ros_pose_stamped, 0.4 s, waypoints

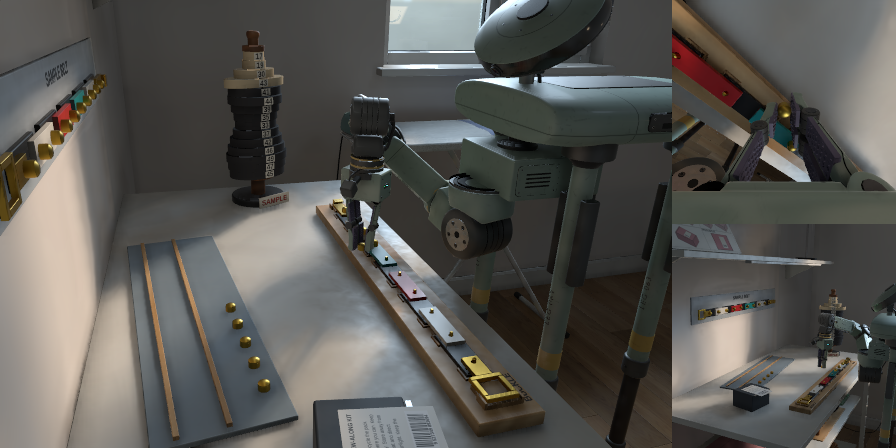R 477 -2 86, 1 0 -100, 71 -71 1, 16. Base. Camera 809 946 514, -26 -89 -37, -96 27 2
pose: {position: {x: 0.4772, y: -0.0016, z: 0.0863}, orientation: {x: 0.924, y: 0.382, z: 0.006, w: 0.004}}
gripper: {position: 0.0164}
base: {forward: 0.0000, left: 0.0000, turn_left: 0.000}

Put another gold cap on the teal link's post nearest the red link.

pose: {position: {x: 0.4237, y: -0.0041, z: 0.0745}, orientation: {x: 0.887, y: 0.463, z: -0.001, w: -0.002}}
gripper: {position: 0.0144}
base: {forward: -0.0001, left: -0.0001, turn_left: 0.000}
